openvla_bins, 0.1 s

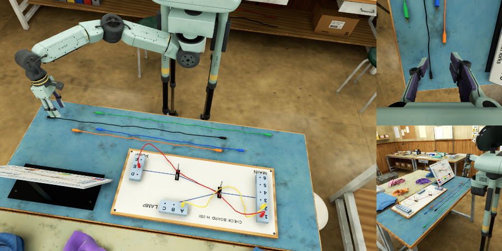R -566 -73 1172, 10 68 72, -13 73 -67, 50. Base. Camera 1860, 5 -57 -82

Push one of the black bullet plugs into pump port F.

112 122 133 133 118 134 106 128 128 128
